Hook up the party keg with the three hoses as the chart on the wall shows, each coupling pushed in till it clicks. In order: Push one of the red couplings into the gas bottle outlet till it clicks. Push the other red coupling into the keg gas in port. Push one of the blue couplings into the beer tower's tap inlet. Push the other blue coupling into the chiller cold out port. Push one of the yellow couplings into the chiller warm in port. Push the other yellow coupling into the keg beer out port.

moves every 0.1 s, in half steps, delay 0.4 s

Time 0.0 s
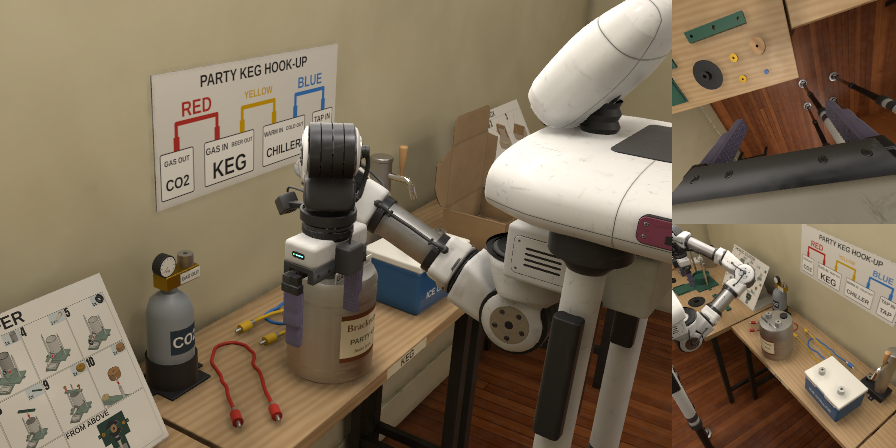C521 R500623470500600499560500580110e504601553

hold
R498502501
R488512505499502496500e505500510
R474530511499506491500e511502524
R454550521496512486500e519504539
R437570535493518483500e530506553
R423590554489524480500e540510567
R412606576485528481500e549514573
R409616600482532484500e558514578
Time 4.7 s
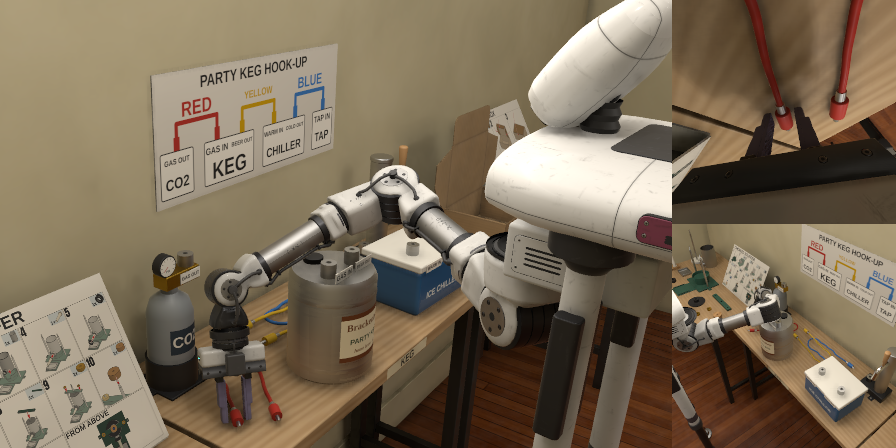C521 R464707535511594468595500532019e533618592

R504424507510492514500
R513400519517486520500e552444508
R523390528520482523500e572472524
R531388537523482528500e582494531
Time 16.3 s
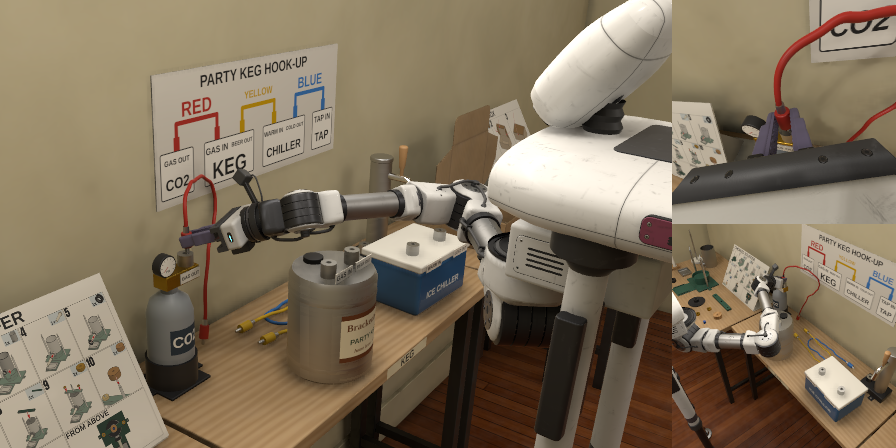C521 R436639577410537522524500597018e569627605

R500480500
R500484500
R500492500
R500496500
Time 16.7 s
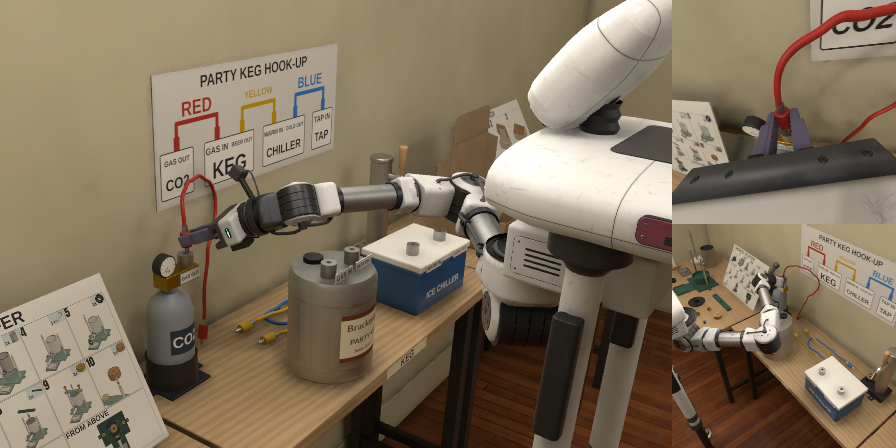C521 R435638577411541522524501597018e569623604

hold
hold
hold
hold
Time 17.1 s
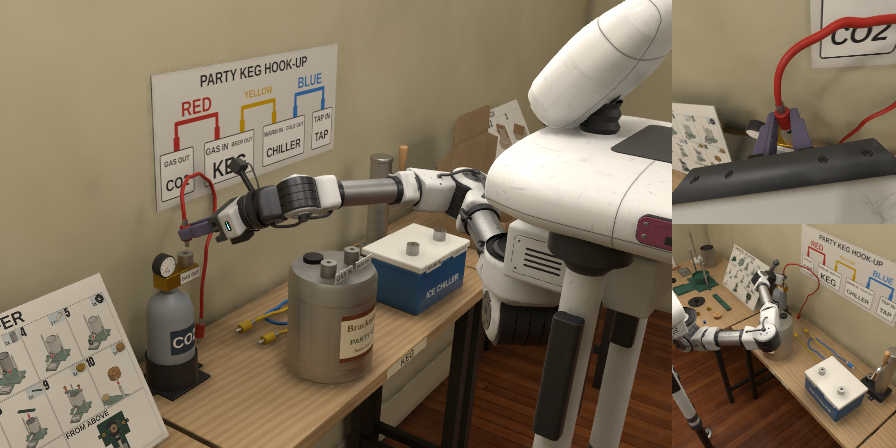C521 R435636577411541522524501597018e569621604

hold
hold
hold
hold
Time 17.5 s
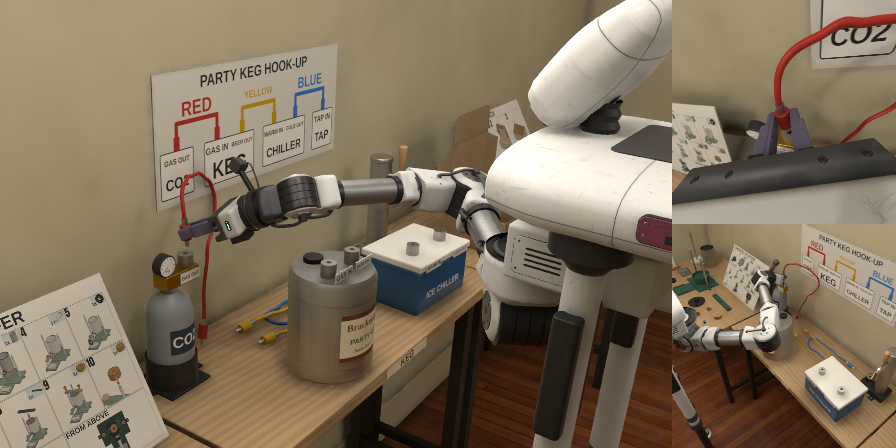C521 R435636577411541522524501597018e569621604

hold
hold
hold
hold
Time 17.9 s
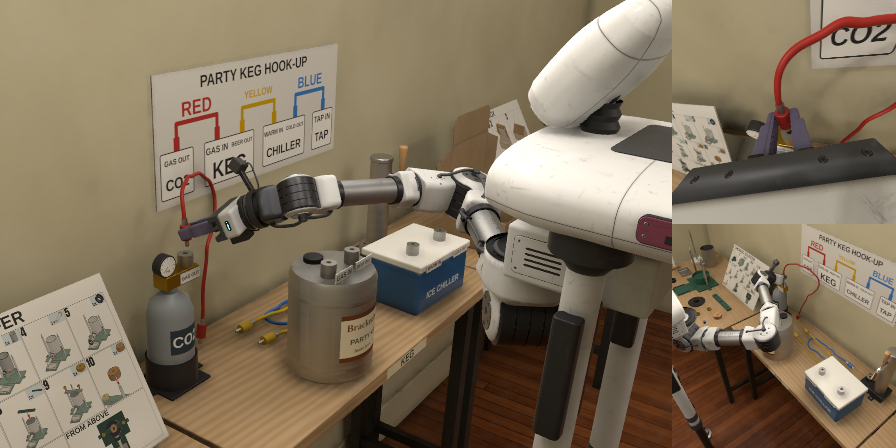C521 R435636577411541522524501597018e569621604

hold
R502508501
R502518501e498516501
R500524500e499522504
R500524500e501522504
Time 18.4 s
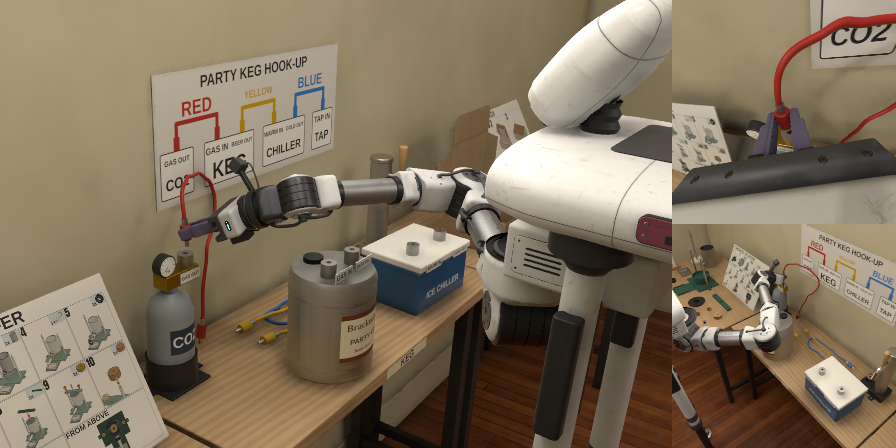C521 R435636577411541522524501597018e569621604

R500524500
R502528501
R500536500
R500542500
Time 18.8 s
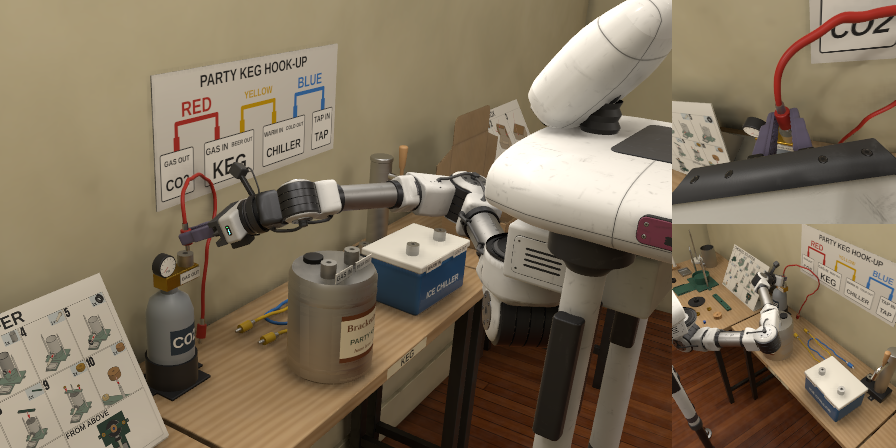C521 R435639577411541522524501597018e569625604

hold
hold
R498544501
hold
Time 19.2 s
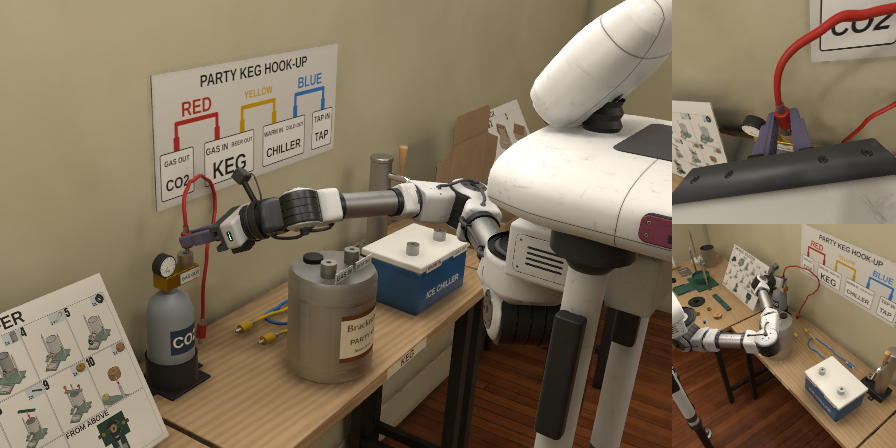C521 R436639577410536522524500597018e569628605

hold
R498536501
R498526499
R498516499
R500504500
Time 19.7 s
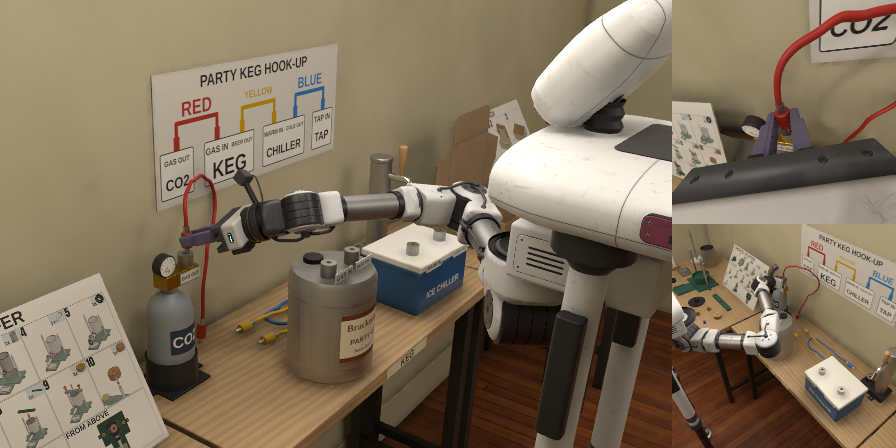C521 R436639577409535522524500597018e569629605

R500494500
R500484500
R500478500
R500482500
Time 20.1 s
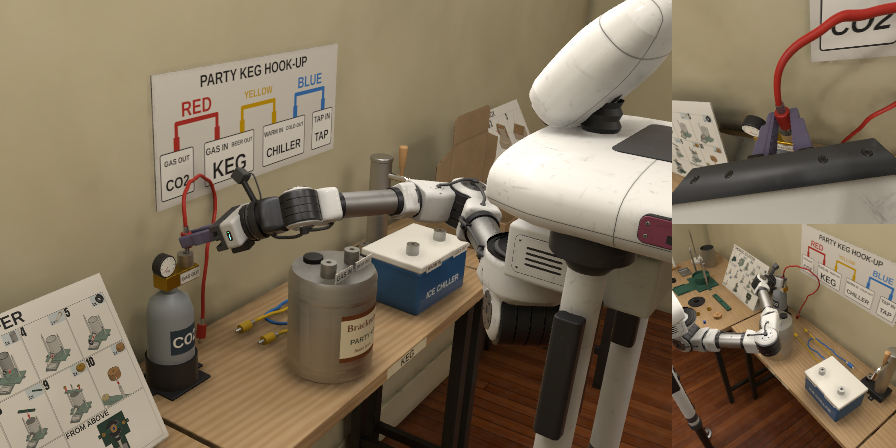C521 R436639577411539522524500597018e569626605

hold
hold
hold
hold
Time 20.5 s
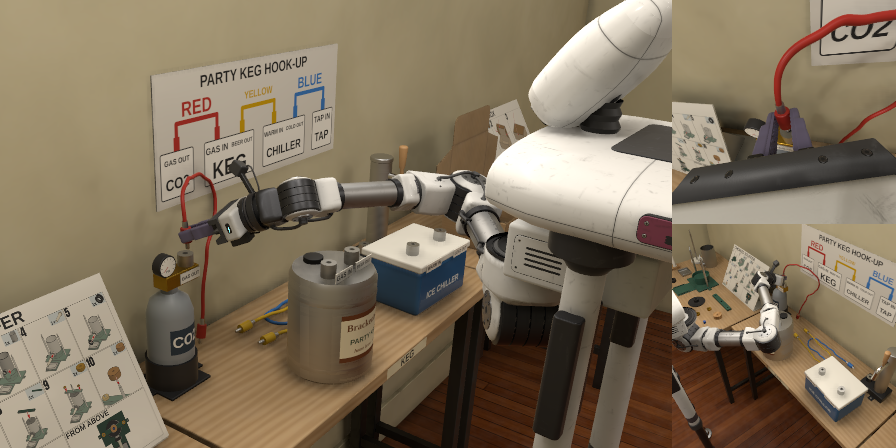C521 R436636577411541522524501597018e569622604

hold
R500508500
R500518500
R500522500
R500522500
R502524501
R502528501
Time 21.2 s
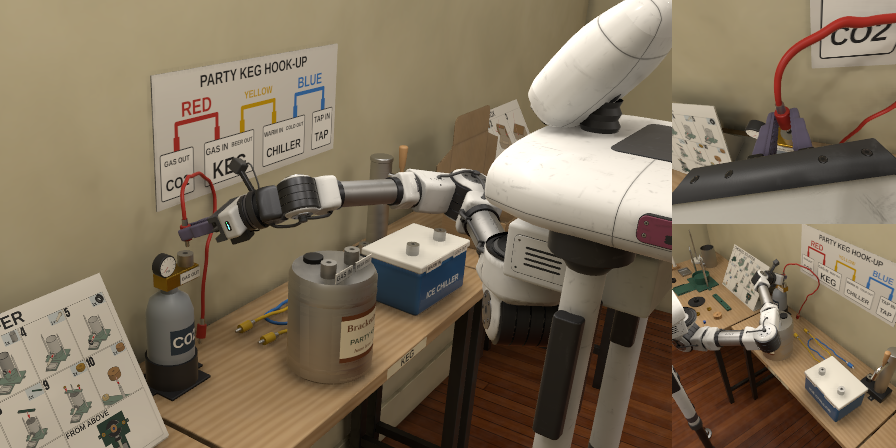C521 R435637577411541522524501597018e569623604

R500536500
R500542500
hold
hold
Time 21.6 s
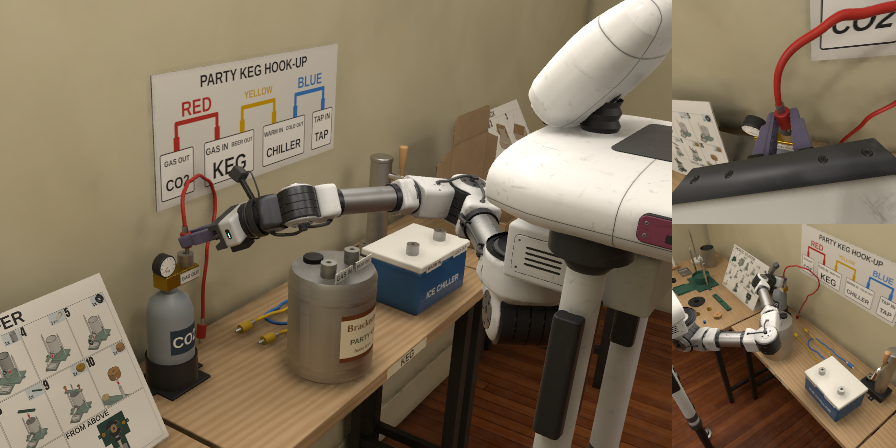C521 R436639577410539522524500597018e569626605

hold
hold
hold
R498520501
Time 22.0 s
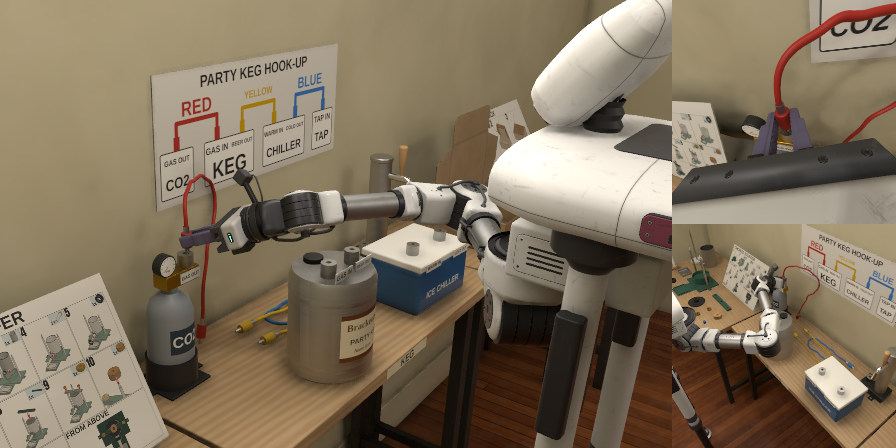C521 R436639577409535522524500597018e569628605

R498498501
R498490501500500494500
R498484501503500505500
R498488499505500510500
R496496501504500507500
R496500501503500505500
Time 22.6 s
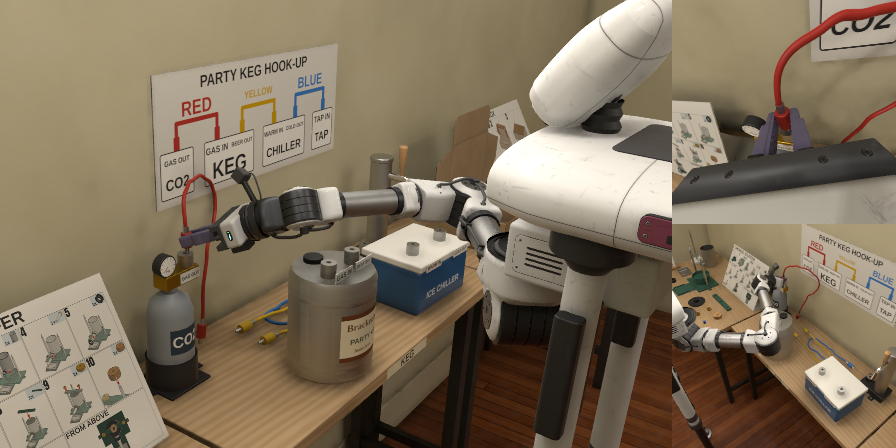C521 R435639577411540522524501597018e569624604

hold
hold
hold
hold
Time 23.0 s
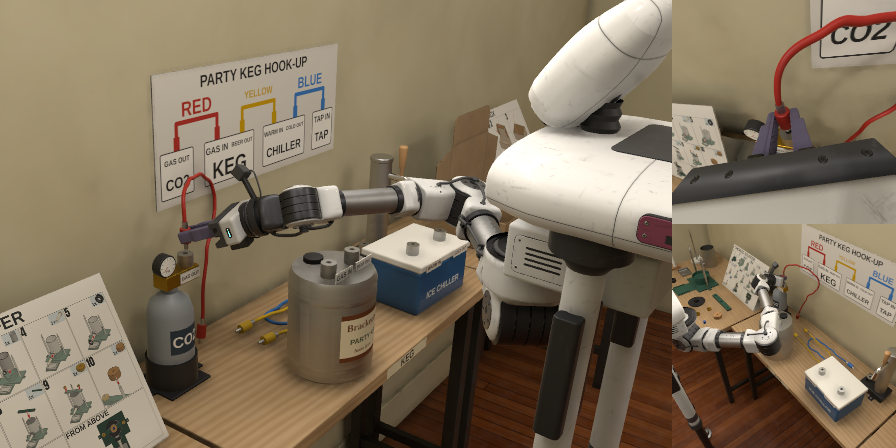C521 R435637577409535523524499597018e569626605

R502504501
R502508501
R500514500
R500516500
R500522500
R500524500
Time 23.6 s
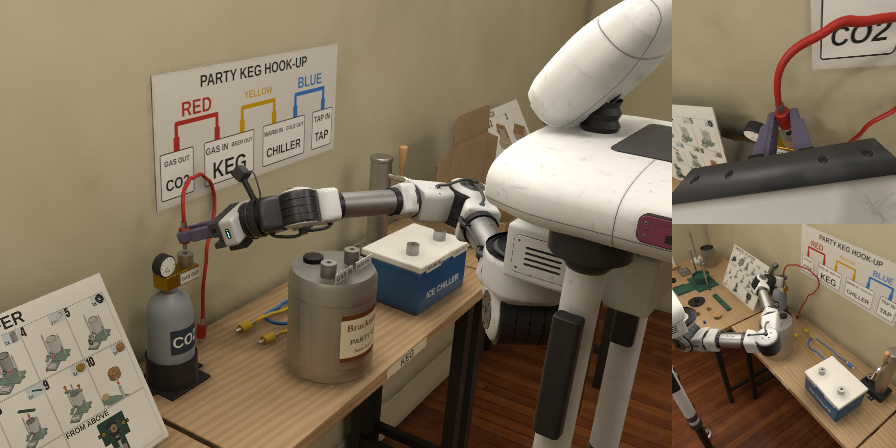C521 R435638577409534523524499597018e569627605

R500528500
R500532500
hold
hold
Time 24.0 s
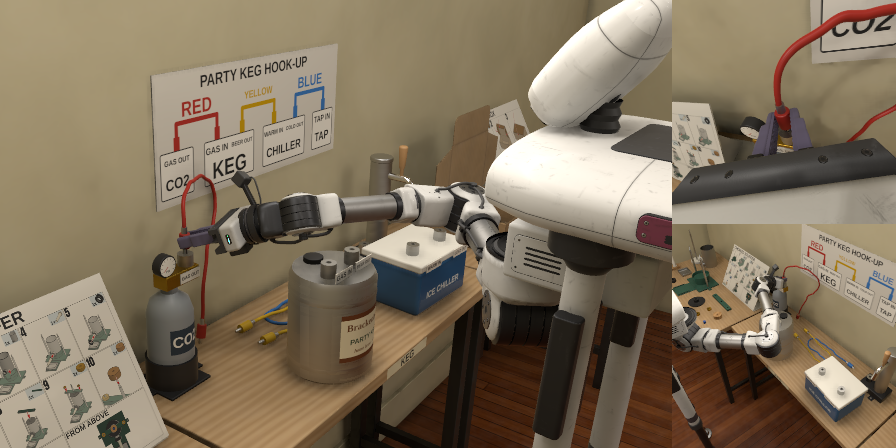C521 R435640577408533523524499597018e569630605

hold
hold
hold
R499534502
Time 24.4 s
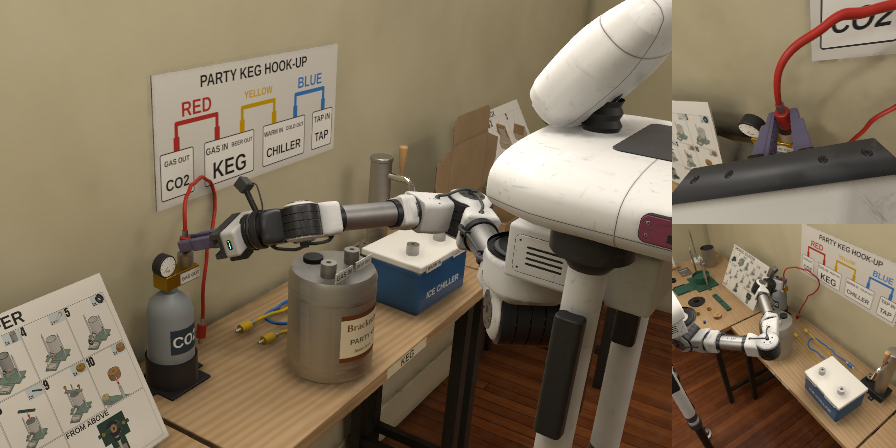C521 R435641577408531523524499597018e569632605

R499544502
R498550501
R498554501
R498554501
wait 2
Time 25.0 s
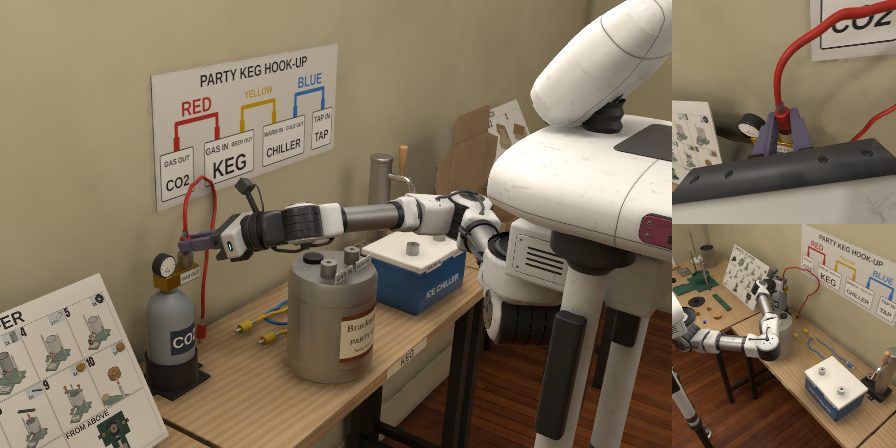C521 R435642577407529523524499597018e569634605

R498544501
R498530501
R498514501
R498506501
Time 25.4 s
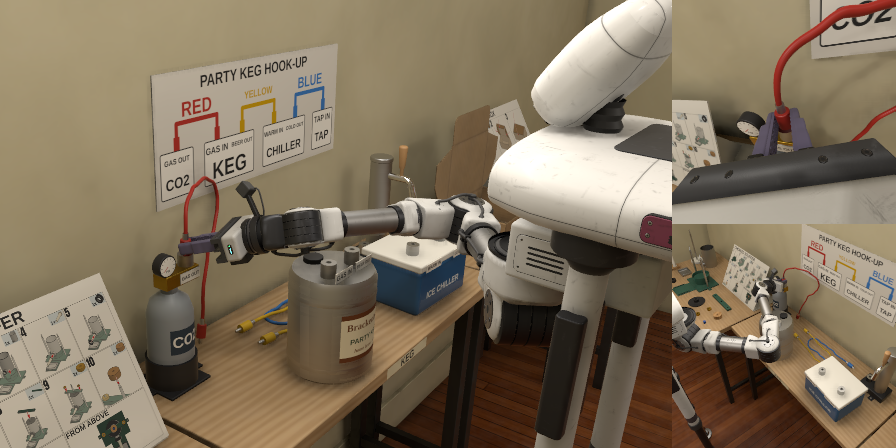C521 R435643577407528523524499597018e569635605

R500498500
R500496500
hold
hold
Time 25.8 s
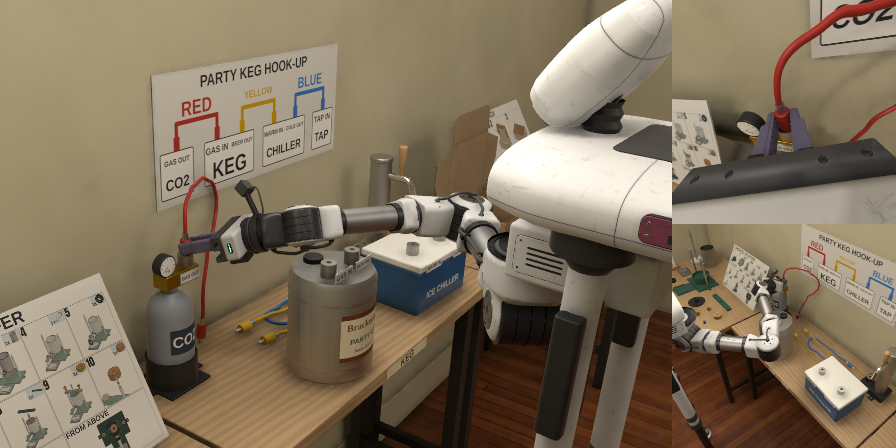C521 R435643577408532523524499597018e569632605

R500496500500500500526
hold
hold
hold
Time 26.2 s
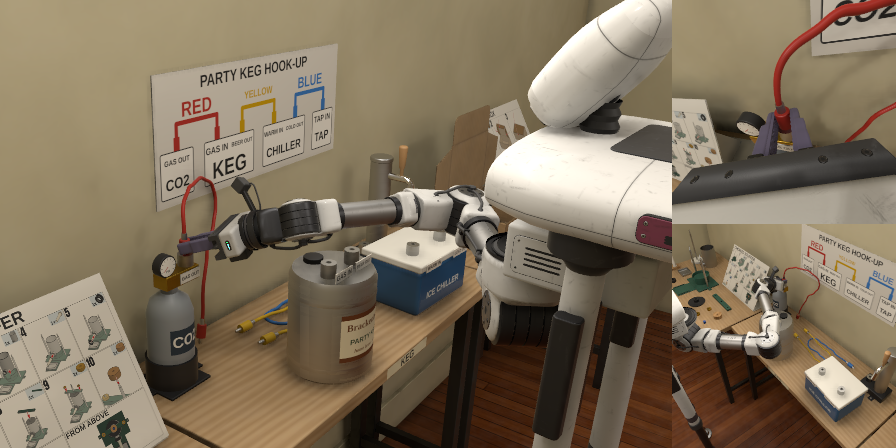C521 R435643577409535522524499597018e569630605

hold
hold
hold
hold
R514498496
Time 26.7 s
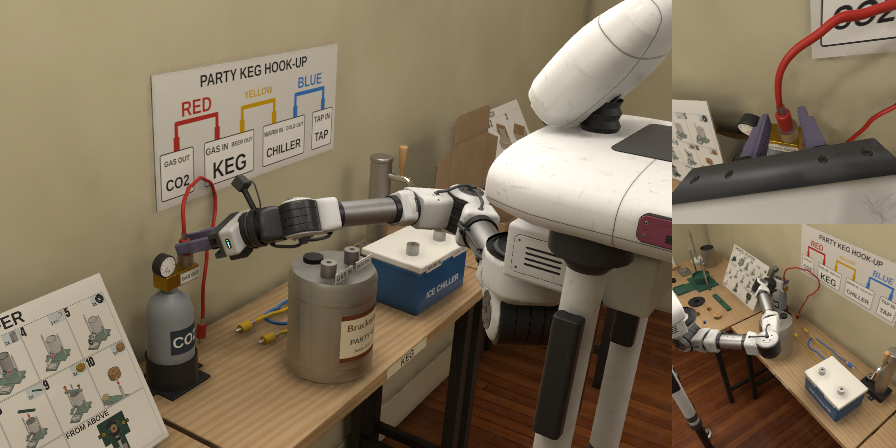C521 R435642577409534523524499597044e569630605

R536490492
R556482488
R563478484
R559478485e549490498
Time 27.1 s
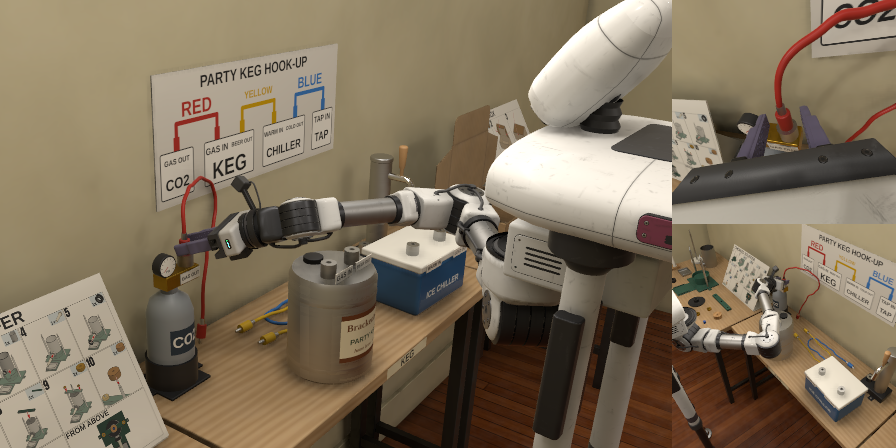C521 R435642577409534523524499597044e569630605

R550482488e542496498
R534488492e532498499
hold
hold
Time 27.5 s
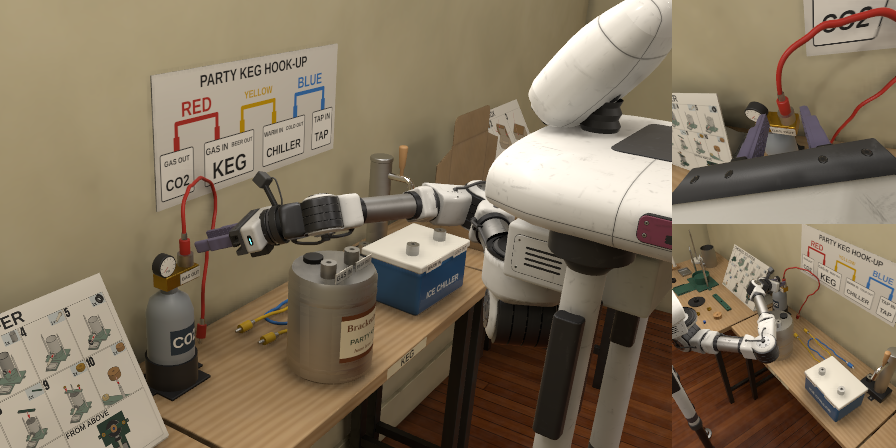C521 R447638574409534523524499597044e579627605

R500500500
R500500500
R500496500
R500484500e500482500
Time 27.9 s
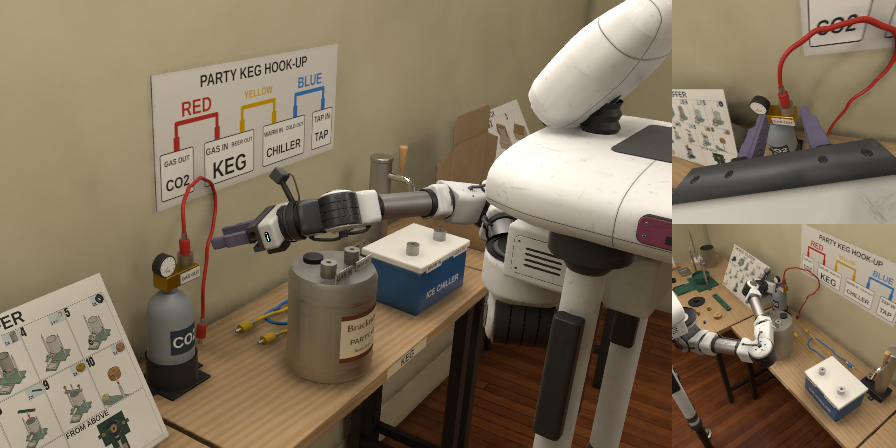C521 R452636573409534522524500597044e583627605

R500466500e500464500
R500450500e500450500
R500444500e500446500
R500444500e501446498
R500456500e500456500
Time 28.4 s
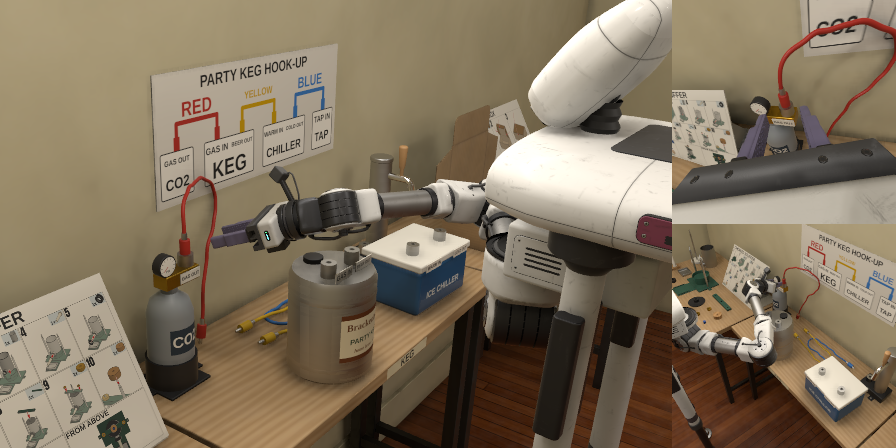C521 R452634573409534523524500597044e583623605

R500462500e500460500
R500468500e499464502
R500480500
R500494500
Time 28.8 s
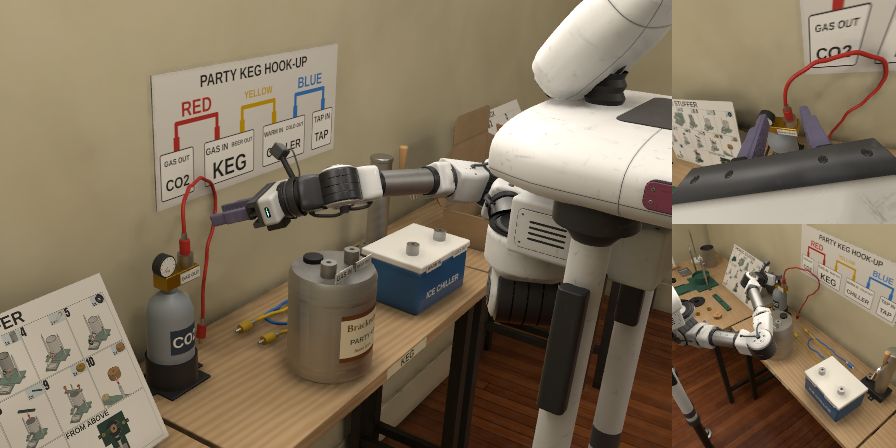C521 R452623573409534523524500597044e583613605

hold
hold
hold
hold
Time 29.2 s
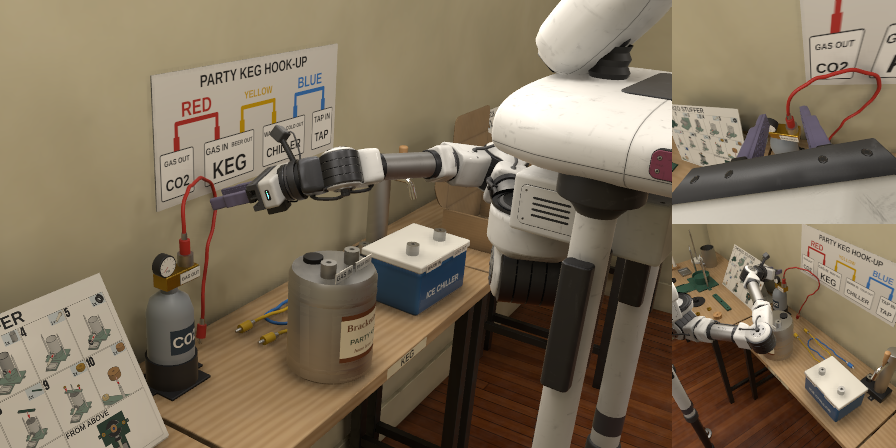C521 R452617573409534523524499597044e583608605

B500497499
B501492498
B501484497
B502477496
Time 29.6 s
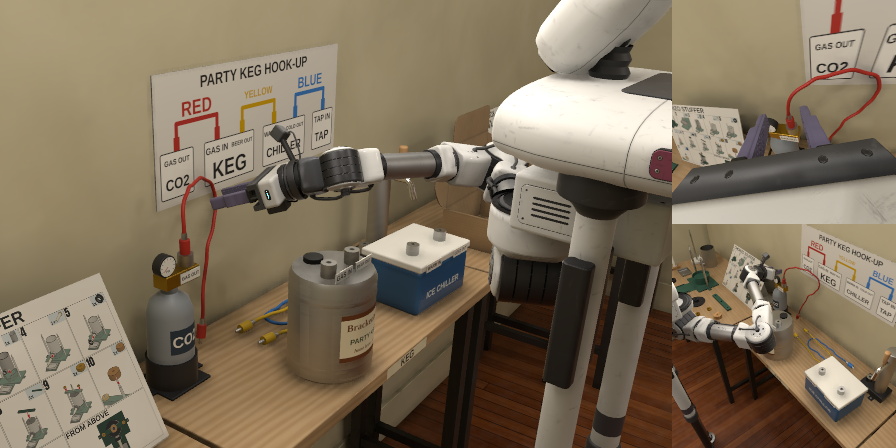C521 R452617573409534523524500597044e583608605

B502470494
B502466493
B502462492
B503459492
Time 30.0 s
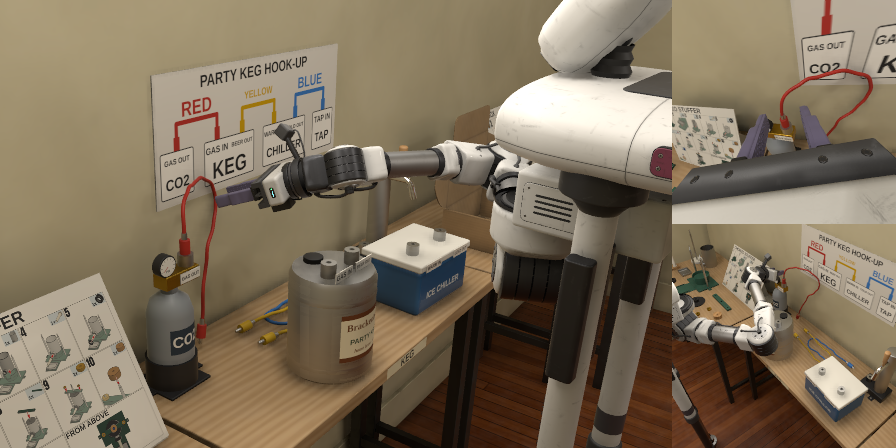C521 R455617579409534523525499597044e587608610

B503457491
B503457492
B503459492
B503462492
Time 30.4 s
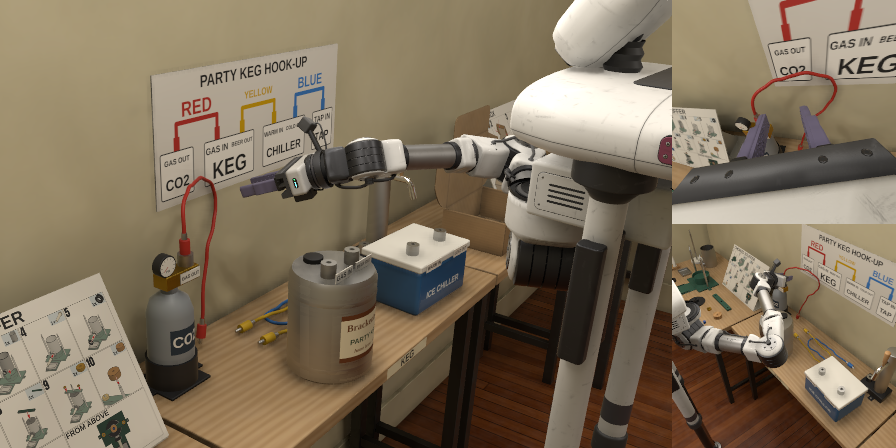C521 R466617595410534525527499596044e598608623

B502466493
B502471494
B501477495
B501484496
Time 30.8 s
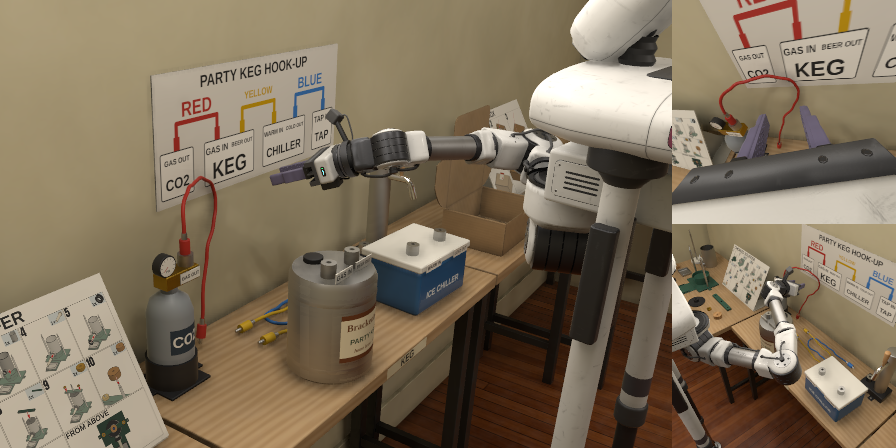C521 R478617613410534527529500596044e611608638

B501491498
hold
hold
hold
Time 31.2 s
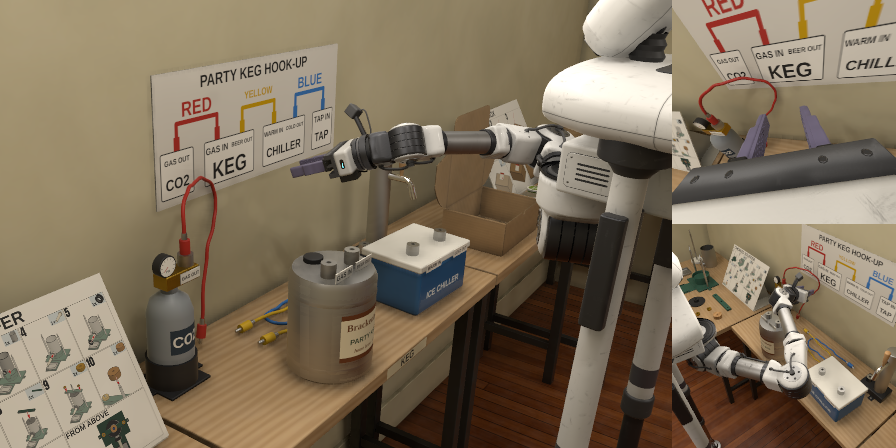C521 R486617624411534529530500595044e619608647

hold
hold
hold
hold
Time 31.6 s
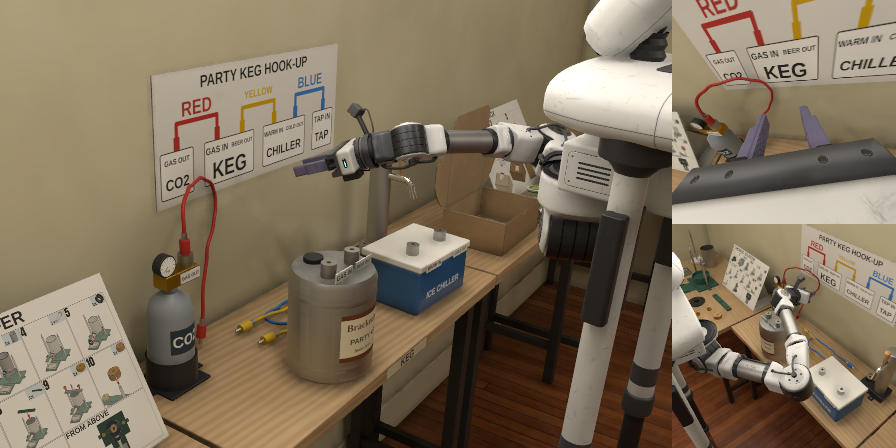C521 R486617624411534529530500595044e619608647

R474522496499496498500
R447546490498488493500
R422570481493474483500
R416584474489462474500
R414590467488456471500
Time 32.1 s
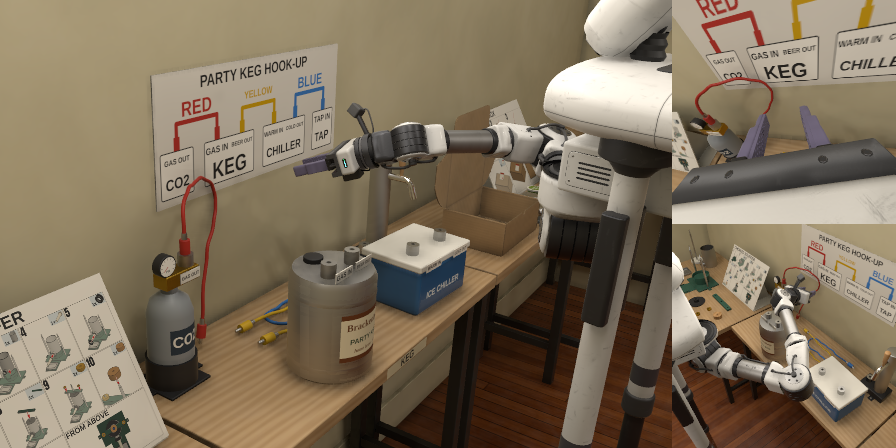C521 R486617625411534529530500595044e618608647

R415594464488458469500e407470490
R424594467486472462500
R436590470483488453500
R452582471483506445500
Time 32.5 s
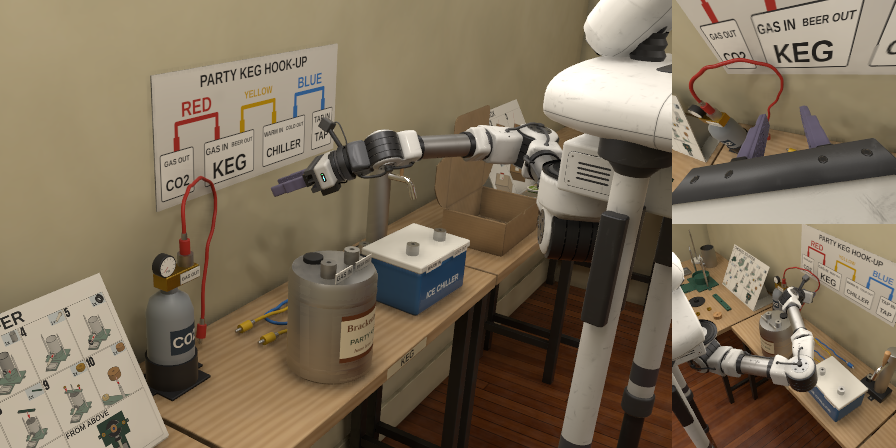C521 R470632620412547509511502599044e604605648

R463576470483516440500
R468572469483526440500
R468574467482534449500
R465586464488544471500
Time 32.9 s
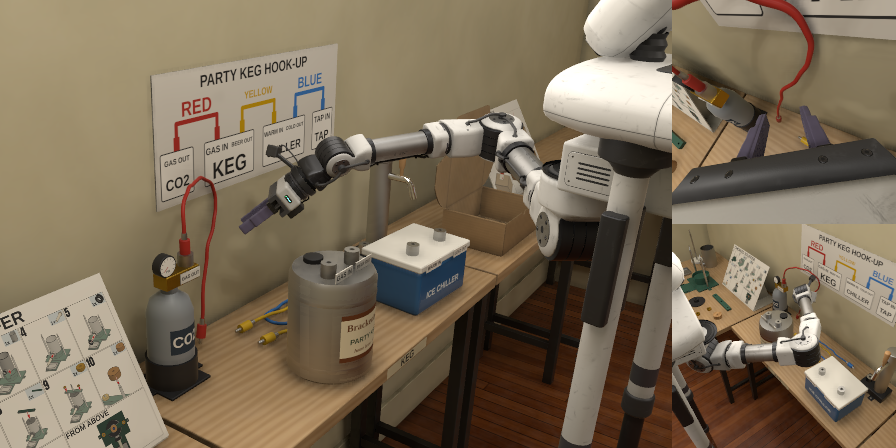C521 R455651614429570489497512599044e581602643

R460594461494548492500
R462592459500540506500
R469582463505526512500
R477568474503514511500
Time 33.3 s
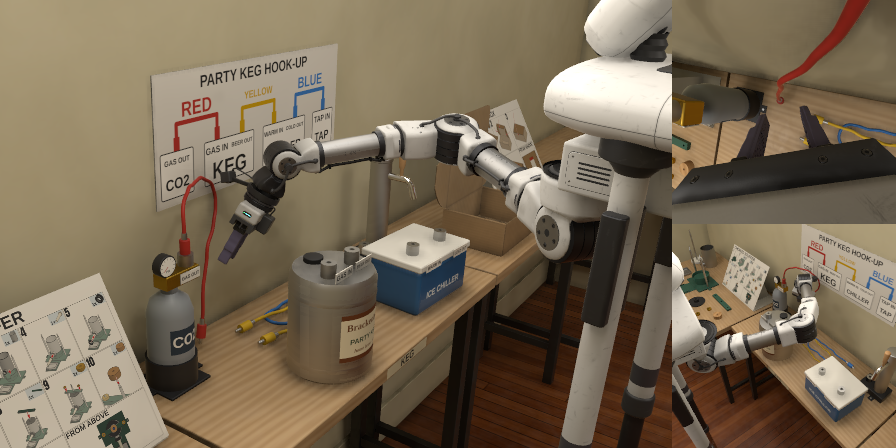C521 R448667607458590490522521595044e559604633

R482554482
R490532491
R497512497502500501500
hold
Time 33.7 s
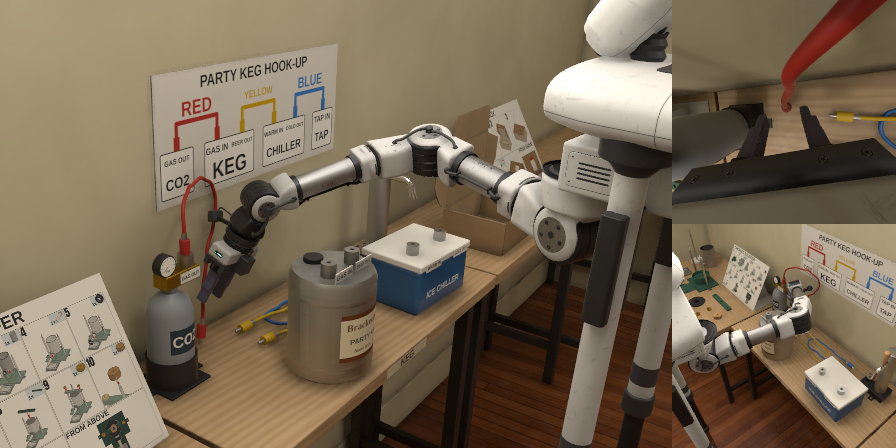C521 R441685600454589501544522587044e550609628

hold
hold
R499512502497506497500
R501524502495514494500
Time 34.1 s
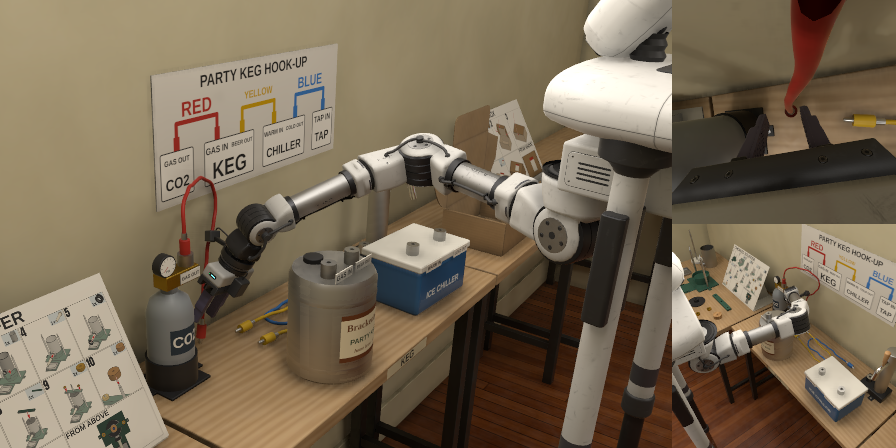C521 R440691598453588502545522586044e548611627

R501532502494520492500
R499530504495520490500
R495526503494516492500
R496524501495510494500
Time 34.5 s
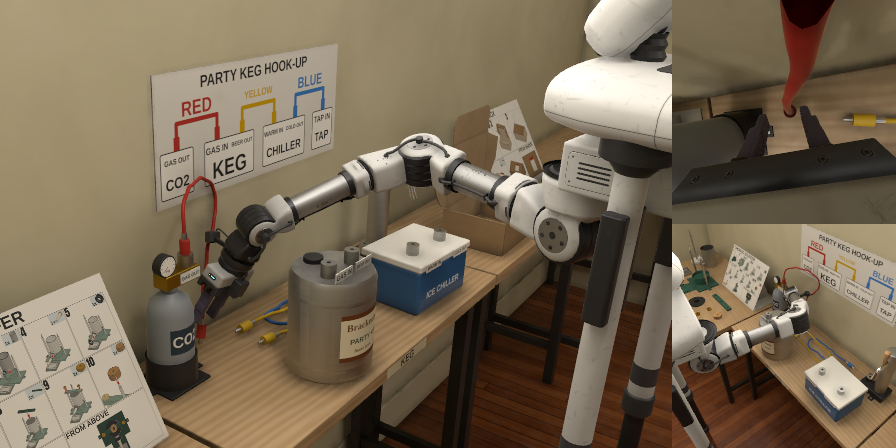C521 R440693598455589502549523584044e547612626

R496520501499506498500
R496514501
R496508499
hold
